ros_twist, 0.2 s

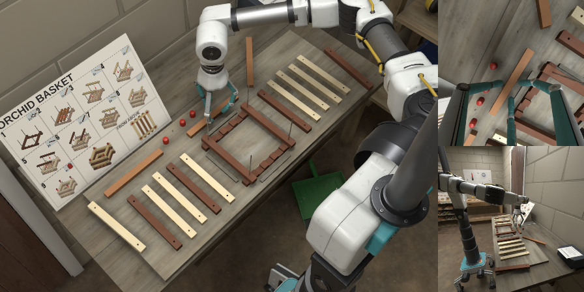R 558 -157 50, 0 0 -100, -100 0 0, 42, tips 0 -28 199, 24 14 200, -24 14 200. Base. Camera -75 430 1264, 38 -36 -85, -70 -71 -1

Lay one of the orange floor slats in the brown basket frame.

twist: {linear: {x: 0.000, y: -0.002, z: -0.063}, angular: {x: 0.00, y: 0.00, z: 0.00}}
gripper: {position: 0.042}
thumb: {thumb_x: 0.000, thumb_y: 0.000, thumb_z: 0.000}
index: {index_x: 0.000, index_y: 0.000, index_z: 0.000}
middle: {middle_x: 0.000, middle_y: 0.000, middle_z: 0.000}
cmd_vel: {linear: {x: 0.000, y: 0.000}, angular: {z: 0.00}}
